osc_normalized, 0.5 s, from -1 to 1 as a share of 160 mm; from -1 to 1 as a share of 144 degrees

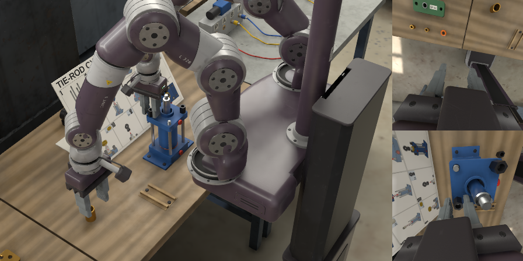R 446 -50 174, -1 0 -100, -99 -13 1, 25. L 256 386 302, 0 0 -100, 0 -100 0, 46. Base. Camera -432 974 1321, 42 -60 -67, -82 -57 0

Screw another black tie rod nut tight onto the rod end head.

[-0.007, -0.006, 0.360, 0.000, 0.000, 0.005, 0.46, 0.000, 0.000, 0.000, 0.000, 0.000, 0.000, 0.02, 0.000, 0.000, 0.000]
